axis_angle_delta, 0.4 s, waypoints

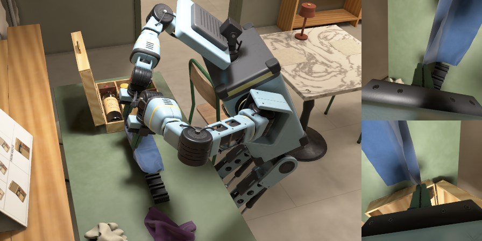R 534 -44 155, 33 -10 -94, 94 14 31, 2. L 509 158 160, 33 5 -94, -93 -14 -33, 2. Base. Camera 546 1307 1192, -14 -77 -62, -99 16 3

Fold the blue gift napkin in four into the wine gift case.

right position: 4.5 0.8 -3.7; rotation: -0.57 -0.79 -0.24 5.5; gripper: 0.0
left position: 4.6 0.7 -3.6; rotation: 0.08 -1.00 0.02 3.7; gripper: 0.4
base: 0.0 0.0 0.0
